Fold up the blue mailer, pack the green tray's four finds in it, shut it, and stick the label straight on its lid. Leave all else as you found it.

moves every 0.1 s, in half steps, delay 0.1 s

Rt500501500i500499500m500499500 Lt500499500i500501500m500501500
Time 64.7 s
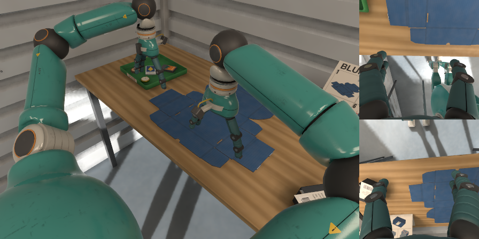C541 R525605352500600500434501575126t500425646i512574647m488574647e558562288 L476604429500600500566500425126t500575645i512426647m488426647e406569414

R517510520506500499500t500509500i500491500m500491500 L516512518499500496500t500491500i500509500m500509500
R543528553512500497500t500512500i500488500m500488500 L542532547500498488500t500488500i500512500m500512500
R560540573516502496500t500511500i500489500m500489500 L561546565502496484500t500489500i500511500m500511500
R562542579520502495500t500508499i500490499m500490499e506528519 L565550570502496482500t500491500i500511500m500511500
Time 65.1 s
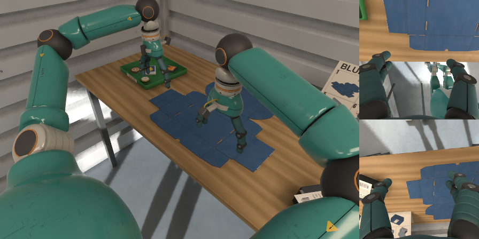C541 R533610362502600507434496575109t500436646i512562647m488562647e559566291 L484610438507600500567495426110t500564646i512437647m488437647e410571416

R560540577519500494500t500507500i500489500m500489500e505526520 L563546569502496482500t500493500i500511500m500511500
R562540577519500494500t500506500i500489500m500489500e505530520 L563546569501496480500t500494500i500511500m500511500
R562542579520502495500t500506500i500495500m500495500e503534524 L565548568501498480500t500494500i500504500m500504500
R562542579520502495500t500507500i500496500m500496500e501536526 L565548568502498482500t500494500i500504500m500504500
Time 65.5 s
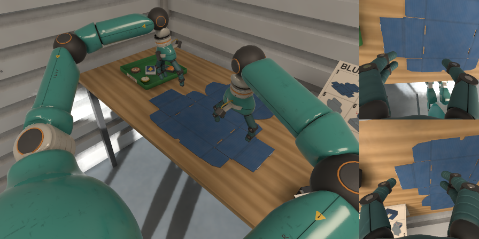C541 R546619379506598520435489575090t500444646i512551647m488551647e560573296 L499621452521598501567486427090t500556646i512449647m488449647e420575418

R562540579519500494500t500507500i500497500m500497500e497534527 L565546570502496482500t500493500i500504500m500504500
R562540577521500493500t500502501i500494500m500494500e497536527 L565546568501496480500t500501500i500503500m500503500
R560540579521502493500t500500499i500498500m500498500e492538533 L563548567504496481500t500492500i500510500m500510500
R562542579520502495500t500502500e487540538 L558550563504496483500t500498500i500501500m500501500
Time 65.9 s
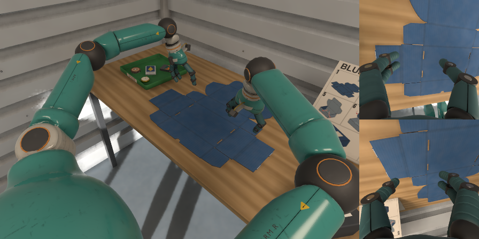C541 R560628396510594534434481573081t500448646i512547647m488547647e559581303 L513631467534594502567478429082t500552646i512453647m488453647e434582420

R560542577520500495500t500508500i500494500m500494500 L546556549502498488500t500495500i500503500m500503500
R558544573519500494500t500502500i500501500m500501500 L530562530t500500499i500497500m500497500
R546552557513502494500 L514548514
R529562535 L505520505500500498500
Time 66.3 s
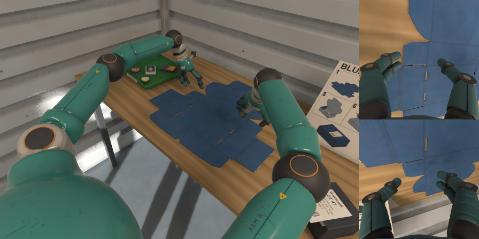C541 R572639411513589544434475571077t500452646i512546647m488546647e554591312 L520644475539592503566475430077t500548645i512454647m488454647e445592419

R514548514 Lt500501500
R503520506502500500500
R500502502
hold
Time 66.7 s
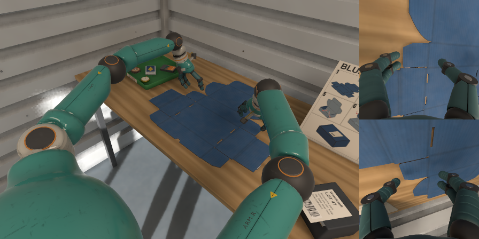C541 R574645413514588545434474570079t500451646i512548647m488548647e553595314 L520644475539592503566474429079t500549645i512453647m488453647e445592419

hold
R500510498 L500510498
R498524496 L498524496
R495534495 L495536495
R493536495 L495536493
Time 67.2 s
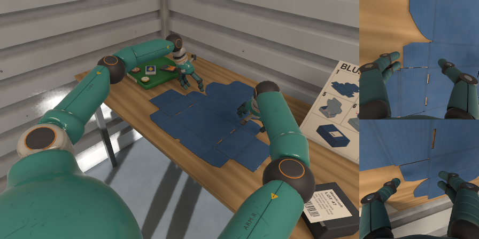C541 R574647413514588545434474571079t500451646i512548647m488548647e554597313 L520646474539592503566474429079t500549645i512453647m488453647e444593420

R491528491 L491526491
R486514486e514494486 L484514486
R477512479 L477514479
R470512472 L470512472m500497500
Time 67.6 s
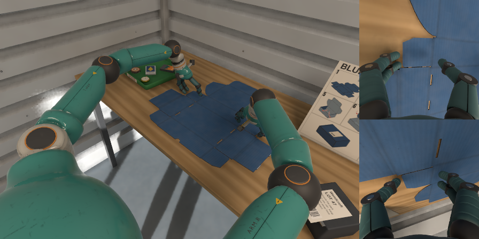C541 R571652410515588545434475570078t500453645i512548647m488548647e558597309 L518650472540592504566475429078t500549645i512453647m488455646e435592422

R461512465 L461512465
R452512458 L454512457m500495501e428480503
R448512452t500497500 L447512450m500494501e425476499
R443512447 L443512447m500493501
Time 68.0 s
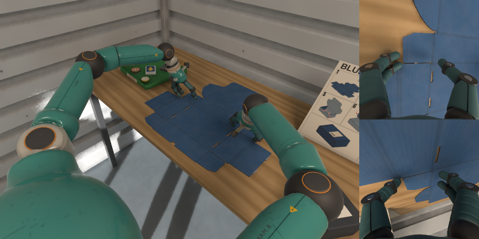C541 R564652404515588546433475570078t500453645i512548647m488548647e562594303 L511651465540592504566475429077t500549645i512453647m488456646e425589422

R440512443 L439512445m500492501
R438512443t500496500e516482466 L438512443
R438512441e513484472 L436514442m500492501
R438512443e511488474 L438514443m500492501
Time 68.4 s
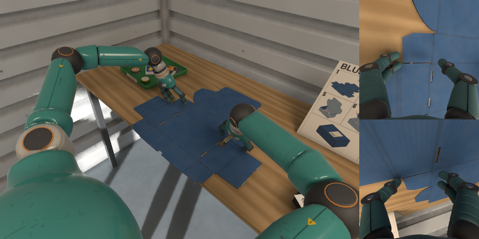C541 R550652391515588546433475570078t500453645i512548647m488548647e567589294 L497650452540592505566475429078t500549645i512453647m488454646e403585420

R443514445t500495501e509488477 L441514447m500492500
R445514449e506490483 L443516449m500492500
R452514454e506496485 L450516454m500492500
R459514461t500494500i500501500m500501500e505504491 L457516463t500499500m500495501
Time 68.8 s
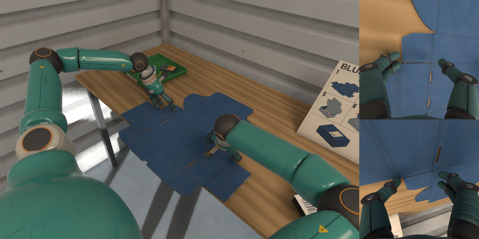C541 R539651380515587546433475570079t500452646i512548647m488548647e568585290 L486650441540592505565475428079t500549645i512453647m488453646e390585416

R475504475t500484499i500510500m500510500e503502494 L471504475t500495500i500504500m500504501
R491486491t500473498i500518500m500518500e501490492 L489488491m500505500
R502470502t500464493i500520500m500520500 L502470504i500504500
R507460505t500481498i500513500m500513500 L507458507t500497500i500504500m500504500
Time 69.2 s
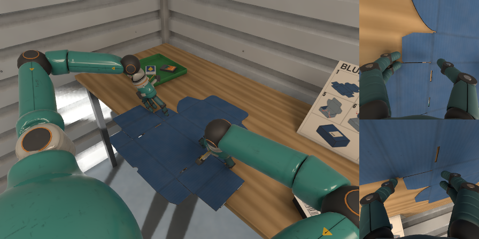C541 R535649376514588545433475570109t500433645i512560647m488560647e568583289 L481648438539592503566475429072t500545645i512456647m488456647e387585414

R506470503t500497501i500510499m500510499 L504468503i500502500m500502500
R502484504t500504503i500506499m500506499 Lt500491499i500507499m500507499
R500496502t500504502 L502498502t500496500i500503500m500503500
Rt500502501i500502500m500502500 Lt500501500i500500499m500499500
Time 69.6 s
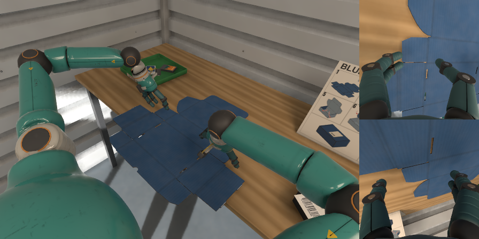C541 R535644377514588545434474570126t500423645i512573646m488573646e568582288 L482643438539592503566474429062t500540645i512460647m488461646e387585414

Li500498500m500497500
Lt500503500m500498500 B499502500
B496506500
B492512501
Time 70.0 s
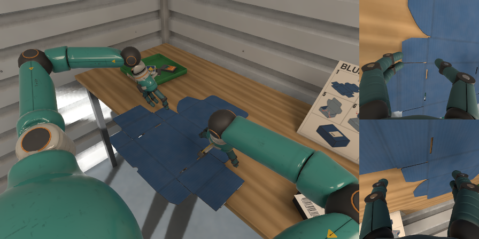C541 R535644377513588546434474570126t500424645i512574646m488574646e567582289 L482643439539592503566474429066t500542645i512460646m488459646e387585414

B488518502
B485524502
B483528502
B480531503
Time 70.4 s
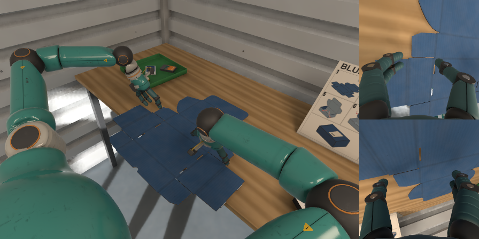C541 R525644380513588546434474570126t500424645i512574646m488574646e555582293 L471643442539592503566474430066t500542645i512460646m488459646e374585417

B478533503
B478535503
B478535503
B478534503
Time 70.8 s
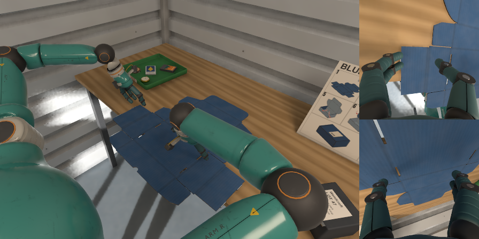C541 R507644386513588546433474569126t500424645i512574646m488574646e538582299 L453643447539592504567474430066t500542645i512460646m488459646e356585422

B479532502
B481529502
B484526502
B487521502
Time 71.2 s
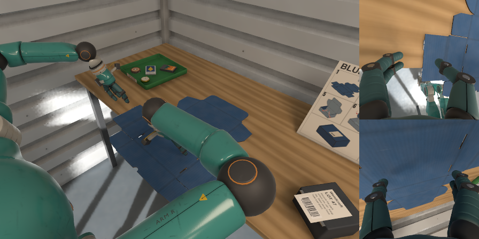C541 R490644391513588546432474569126t500424645i512574646m488574646e523582303 L436643451539592504567474431066t500542645i512460646m488459646e340585425

B490515501
B494509501
B498504501
hold
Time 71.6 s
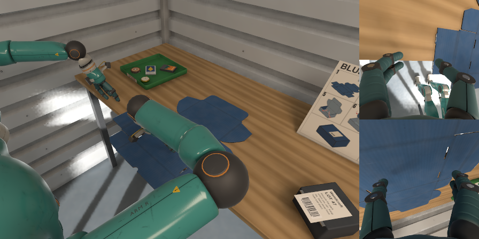C541 R483644393513588546432474569126t500424645i512574646m488574646e518582305 L428643453539592504568474431066t500542645i512460646m488459646e334585426

hold
hold
hold
hold
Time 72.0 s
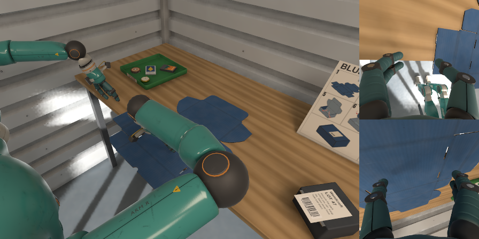C541 R483644393512588546432474569126t500424645i512574646m488574646e518582305 L428643453539592504568474431066t500542645i512460646m488459646e334585426

hold
R501504480486500500500 L540498499487504496500
R501506462474500499500 L578494498475508493500
R502508455470500500500 L595496498471510492500
R502508453468500500500 L593496498471510492500
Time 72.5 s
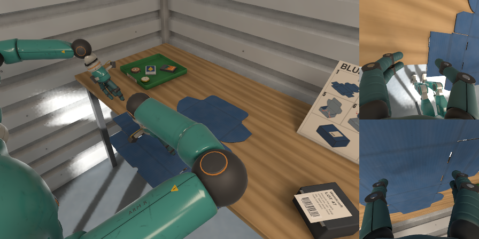C541 R483645387513593535432483571126t500424645i512574646m488574646e517580306 L439642453542590491564464432066t500542645i512460646m488459646e347584431

R502506453468498500500 L593494498471510492500
R501506458470498500500 L592494496470510490500
R501504474480500501500 L592496496470508490500
R499502490 L591496499473508491500
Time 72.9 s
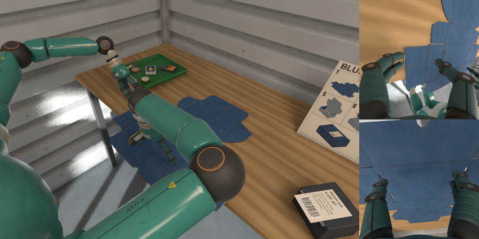C541 R484647377512598513432499573126t500424645i512574646m488574646e516579307 L460641451546583468556445438066t500542645i512460646m488459646e369589436

L587494499475508491500
L583494500475508491500
L557498501483506494500
L524500501494502499500
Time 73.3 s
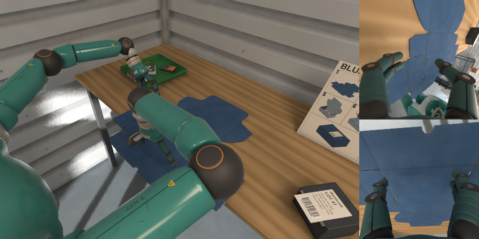C541 R484647377512599512432500573126t500424645i512574646m488574646e516579307 L478640450548571449548430447066t500542645i512460646m488459646e392597433

hold
L498498502500498500500
Lt500498500i500502500m500502500
R504514501 L500508502t500496500i500503500m500503500
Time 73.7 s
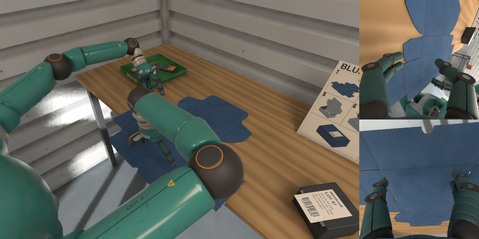C541 R484647377512599512432500573126t500424645i512574646m488574646e516579307 L479640450548571448548429448066t500542645i512460646m488459646e393597433

R509534505500498500500 L502518500t500499500i500501500m500501500
R509540505e502512504 L504522499t500496500i500503500m500503500
R504532501e501508504 L504522499t500499500i500501500m500501500
R500522500 L504524499t500495500i500503500m500503500
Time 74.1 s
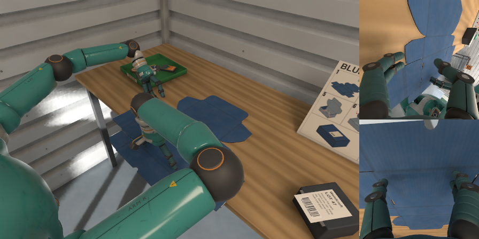C541 R485652378512599512431500573126t500424645i512574646m488574646e516582308 L480643450548571448548429448062t500540645i512461646m488461646e393598433

R500522500 L504524499t500499500i500502500m500502500
R500518500t500501500 L513516490500498500500t500497500i500502500m500503500
L525508475t500499500m500501500e506494499
L532504466t500496500i500503500m500503500e512490497
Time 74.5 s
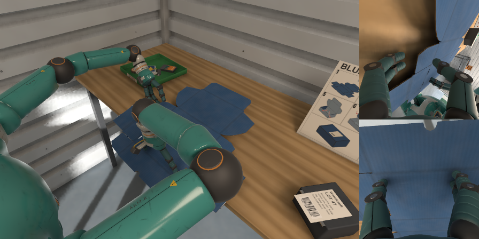C541 R485657378512599512431500573126t500424645i512574646m488574646e516584309 L482648448549571449549429449056t500536645i512464646m488464646e394600433

R500500500 L536502465t500499500i500501500m500501500
R502486502 L525504475i500501500m500501500
R505464505 Lt500501500
R517456524497500504500t500501501
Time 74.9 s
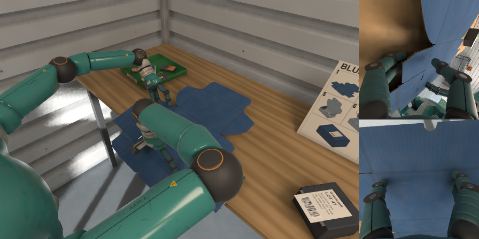C541 R485656378512599512431500573126t500425645i512574646m488574646e516583309 L488648442548571449549429449053t500535645i512465647m488465646e396599432

R534464544491500509500 L500498500m500501500
R546482561488500514500
R551496570484500516500 Li500501500
R546510563486500514500e465524559
